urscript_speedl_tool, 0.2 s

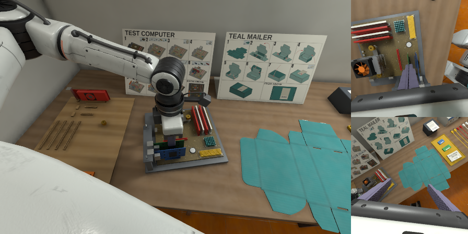R 320 139 110, 14 91 40, 71 19 -68, 128. L -14 440 261, 0 100 0, 13 0 -99, 1. Base. Camera 528, 0 77 64, 100 0 0

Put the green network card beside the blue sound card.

speedl(in_tool([0.000, 0.000, 0.000, 0.00, 0.00, 0.00]), a=5) # right
rq_move(0) # right
speedl(in_tool([-0.001, 0.000, 0.013, 0.00, -0.03, 0.00]), a=5) # left
rq_move(254) # left
set_base([0.000, 0.000, 0.00])
